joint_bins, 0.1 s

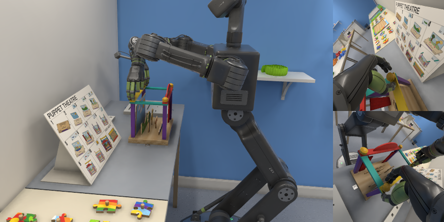R joints 99 52 -96 80 132 -92 -91, 458 -254 1027, 0 1 -100, -49 87 1, 37, tips 15 21 124, 24 72 125, 7 73 125, -10 40 66, -21 39 60. L joints 106 -3 -105 75 100 -115 165, 460 16 1029, 1 0 -100, 3 -100 0, 37, tips 15 -21 124, 24 -73 125, 7 -73 125, -10 -40 66, -22 -40 59. Torso joints 429. Base. Camera 166 1316 1413, 10 -94 -32, -99 -11 2

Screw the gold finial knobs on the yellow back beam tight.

128 128 128 128 128 128 128 98 128 128 128 128 128 128 128 128 128 128 128 128 128 128 128 128 128 128 128 128 128 128 98 128 128 128 128 128 128 128 128 128 128 128 128 128 128 128 128 128 128 128
